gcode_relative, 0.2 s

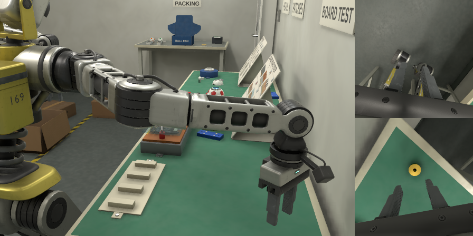R -60 -728 876, 0 1 -100, -87 49 0, 47. L 325 130 938, 0 0 -100, 32 -95 0, 30. Base. Camera -682 -717 1291, 89 31 -33, 33 -94 0

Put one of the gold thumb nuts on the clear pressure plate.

T1 G91 G1 X-11.1 Y-9.9 Z-12.7 A0.1 B0.1 C-0.5 S46.5
